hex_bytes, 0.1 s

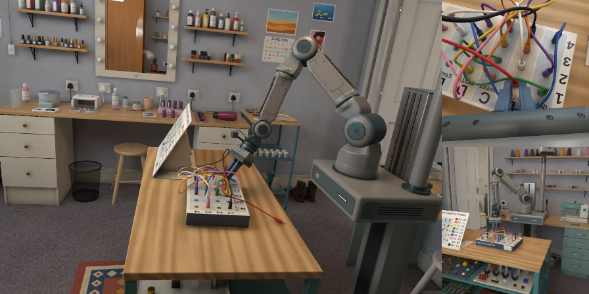R 75 503 1277, -52 81 -26, -45 -1 89, 11. Base. Camera 1393, 3 29 96, 100 -9 0

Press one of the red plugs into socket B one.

7EB80181E800800800FFF800800800
